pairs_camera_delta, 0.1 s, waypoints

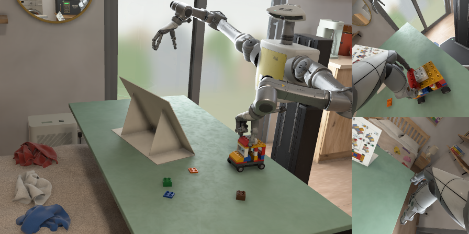R -57 -394 2287, -6 94 34, -92 8 -38, 104, tips 9 -10 133, 25 112 135, 6 113 135, -11 113 131. L 281 92 1625, -8 93 35, 40 35 -84, 39, tips 12 -12 134, 17 -84 135, 7 -48 68, -11 -46 60. Base. Camera 749, 6 -94 -34

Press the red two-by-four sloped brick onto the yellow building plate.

R: position x=+0 y=+0 z=-2 rotation rx=+0.3 ry=-0.1 rz=+0.0 thumb thumb_x=+0 thumb_y=+0 thumb_z=+0 index index_x=+0 index_y=+0 index_z=+0 middle middle_x=+0 middle_y=+0 middle_z=+0 ring ring_x=+0 ring_y=+0 ring_z=+0 | L: position x=+1 y=+9 z=+3 rotation rx=+0.1 ry=+0.8 rz=-0.3 grip=-15 thumb thumb_x=+3 thumb_y=-35 thumb_z=-7 index index_x=+3 index_y=+33 index_z=-8 middle middle_x=+0 middle_y=+0 middle_z=+0 ring ring_x=+0 ring_y=+1 ring_z=+1 | base forward=+0 left=+0 turn_left=+0.0
